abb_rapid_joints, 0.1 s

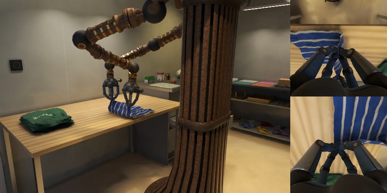R joints 5 71 -106 66 79 -69 -70, 691 91 917, -3 -1 -100, -71 70 2, 1, tips 0 -13 174, 12 1 173, 0 8 171, -8 -3 171. L joints 35 75 -131 123 42 -69 60, 463 91 916, 18 -1 -98, -69 71 -13, 0, tips 0 7 180, 14 -5 181, 2 -11 182, -11 1 184. Torso joints 543. Base. Camera -670 1101 1319, 68 -70 -22, -72 -69 0
T_ROB_R: MoveAbsJ [5.2,71.1,-106.2,66.3,79.3,-68.9,-69.5], vmax, fine, tool0;
T_ROB_R: g_MoveTo 0.8;
T_ROB_R: Set_thumb [0.0,-12.8,173.9];
T_ROB_R: Set_index [11.7,0.6,172.5];
T_ROB_R: Set_middle [0.3,7.6,170.8];
T_ROB_R: Set_ring [-8.3,-2.5,171.0];
T_ROB_L: MoveAbsJ [35.4,75.2,-130.7,122.9,41.6,-69.0,59.9], vmax, fine, tool0;
T_ROB_L: g_MoveTo 0.0;
T_ROB_L: Set_thumb [0.0,7.2,180.4];
T_ROB_L: Set_index [13.6,-4.7,181.0];
T_ROB_L: Set_middle [2.3,-11.1,182.5];
T_ROB_L: Set_ring [-10.9,1.1,184.0];
Set_torso [543.3];
Set_base [0.0,0.0,0.0];

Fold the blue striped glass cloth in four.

T_ROB_R: MoveAbsJ [4.7,69.6,-106.0,64.2,79.6,-66.9,-70.9], vmax, fine, tool0;
T_ROB_R: g_MoveTo 0.0;
T_ROB_R: Set_thumb [0.0,8.2,158.6];
T_ROB_R: Set_index [-18.6,0.2,149.2];
T_ROB_R: Set_middle [0.2,-19.1,149.6];
T_ROB_R: Set_ring [18.6,-0.4,149.7];
T_ROB_L: MoveAbsJ [34.6,74.4,-131.5,120.8,42.4,-69.2,59.3], vmax, fine, tool0;
T_ROB_L: Set_thumb [0.0,-28.6,152.2];
T_ROB_L: Set_index [-37.7,0.2,137.6];
T_ROB_L: Set_middle [0.0,41.5,136.9];
T_ROB_L: Set_ring [48.2,0.4,137.4];
Set_base [0.1,0.1,0.0];
